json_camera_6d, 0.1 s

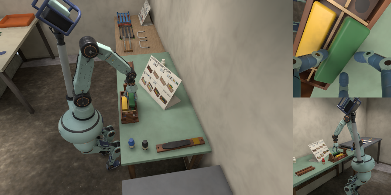R -115 1 1419, 1 70 71, 99 -10 9, 50, tips 0 -36 147, 26 18 145, -25 18 146. Base. Camera 1139, -1 -69 -73
{"arm": {"position": [-0.115, 0.001, 1.419], "rotation": [-0.134, -0.707, 0.695, 0.991, -0.101, 0.088], "gripper": 0.050, "thumb": [0.000, -0.036, 0.147], "index": [0.026, 0.018, 0.145], "middle": [-0.025, 0.018, 0.146]}, "base": [0.000, 0.000, 0.000]}

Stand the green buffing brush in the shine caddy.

{"arm": {"position": [-0.115, 0.021, 1.431], "rotation": [-0.134, -0.704, 0.698, 0.991, -0.100, 0.088], "gripper": 0.035, "thumb": [0.000, -0.027, 0.145], "index": [0.023, 0.013, 0.144], "middle": [-0.021, 0.012, 0.144]}, "base": [0.000, 0.000, 0.000]}
